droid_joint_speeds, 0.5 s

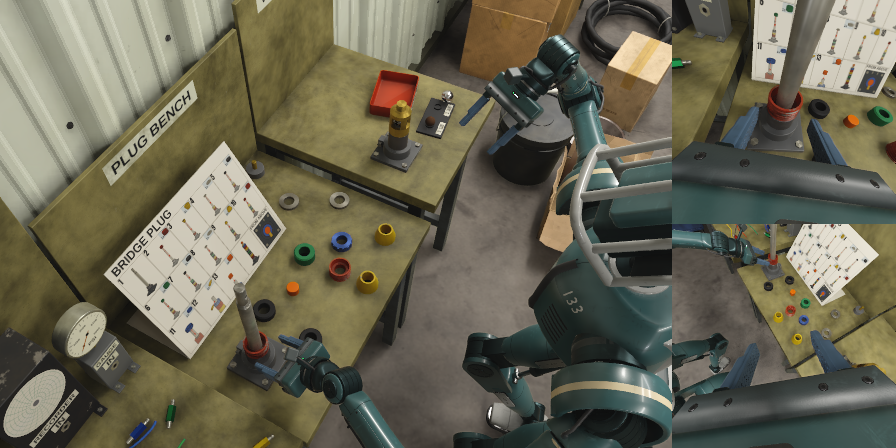R joints 42 81 16 130 -64 95 -7, 316 -284 410, 54 43 -72, 79 -56 26, 72. L joints 54 40 -65 89 -151 35 39, 656 152 102, 81 -33 -48, -38 -93 0, 69. Torso joints 317. Base. Camera 389 618 1299, 15 -56 -81, -97 -24 -1

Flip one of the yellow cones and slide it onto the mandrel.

[-0.38, -0.25, -0.39, 0.03, -0.63, -0.12, 0.21, 0.35, -0.03, 0.06, 0.02, 0.09, -0.02, 0.03, 0.03, 0.38, -0.002, 0.000, 0.000, 0.000]
